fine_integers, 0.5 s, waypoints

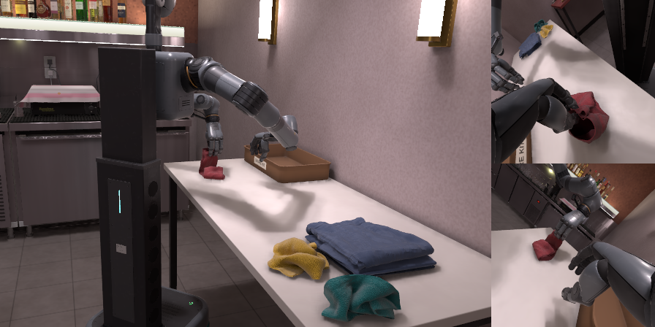R 299 -346 937, 16 27 -95, 51 80 32, 38, tips 17 20 124, 26 74 125, 6 74 125, -15 74 121. L 352 -95 906, 12 11 -99, 68 71 16, 0, tips 17 -42 122, 25 -59 125, 6 -59 124, -13 -54 121. Base. Camera -1388 -1015 1367, 89 38 -25, 40 -91 4
29922,-34646,93688,8441,29024,4736,3797,1657,1969,12356,2600,7403,12467,560,7428,12498,-1503,7425,12092,35157,-9456,90570,11436,28469,2314,27,1686,-4201,12198,2454,-5858,12452,560,-5898,12375,-1320,-5396,12054,0,0,0

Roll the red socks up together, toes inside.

29848,-34817,93698,8409,29053,4703,3804,1666,2027,12358,2577,7362,12463,560,7386,12493,-1495,7435,12091,32427,-12206,90311,12410,27298,3714,23,1890,-5587,11671,2355,-4762,12049,560,-5450,12193,-1335,-5464,12052,8,-3,9
